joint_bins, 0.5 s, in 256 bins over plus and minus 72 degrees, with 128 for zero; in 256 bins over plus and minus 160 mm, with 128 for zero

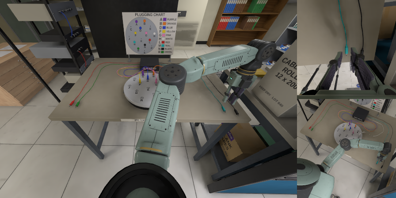R joints 17 102 83 67 76 102 -73, 587 -480 892, -11 2 -99, -23 -97 1, 24. Torso joints 571. Base. Camera 237 -10 1303, 70 -9 -71, -12 -99 0

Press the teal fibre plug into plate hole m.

127 125 130 130 130 125 128 51 128 128 128 128
